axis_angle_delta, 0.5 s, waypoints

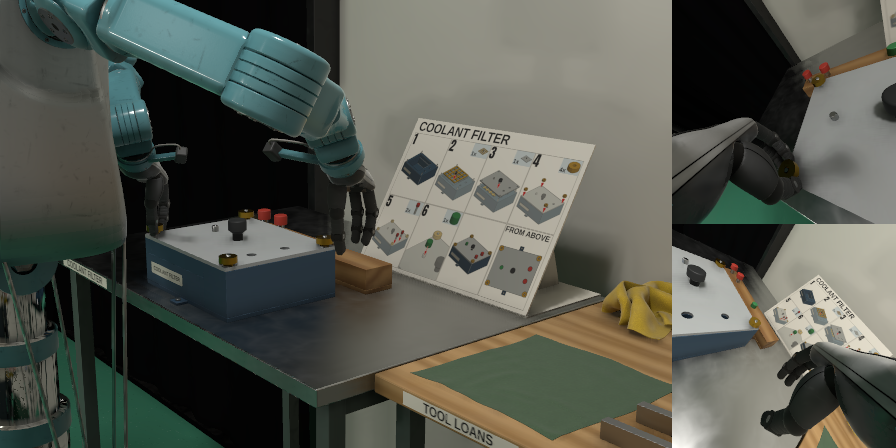R 416 -284 147, 0 0 -100, 91 41 0, 49, tips 16 15 124, 23 79 125, 6 79 125. L 304 125 107, 0 0 -100, -62 -78 0, 21, tips 16 -28 124, 24 -64 125, 6 -65 125. Base. Camera -445 -1349 511, 60 76 -24, 79 -62 0

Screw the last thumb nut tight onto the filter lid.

right position: -0.1 0.1 0.0; gripper: 4.8; thumb: 0.1 0.0 0.0; index: 0.0 0.0 0.0; middle: 0.1 0.1 0.0
left position: 0.0 -0.1 0.0; rotation: -0.02 0.01 -1.00 21.8; gripper: 0.7; thumb: 0.0 -1.4 -0.4; index: -0.1 0.7 -0.2; middle: 0.0 0.8 -0.3
base: 0.0 0.1 0.0
